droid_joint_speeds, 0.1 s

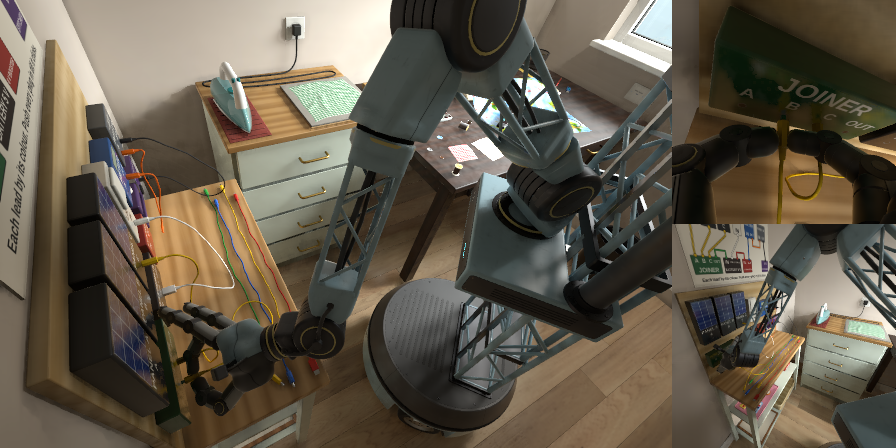R joints -36 46 23 115 -143 44 -151, 589 604 857, 70 45 -56, 70 -58 40, 5, tips 0 -16 157, 30 126 156, 0 12 160, -30 124 158. Torso joints 447. Base. Camera 335 702 1519, 18 -64 -75, -92 -37 10

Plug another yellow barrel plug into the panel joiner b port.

[-0.01, 0.02, -0.01, -0.04, 0.01, -0.02, -0.02, 1.00, 0.000, 0.000, 0.000, 0.000, 0.000, 0.000, 0.000, 0.000, 0.000, 0.000, 0.000, 0.000, 0.000, 0.000, 0.000, 0.00]
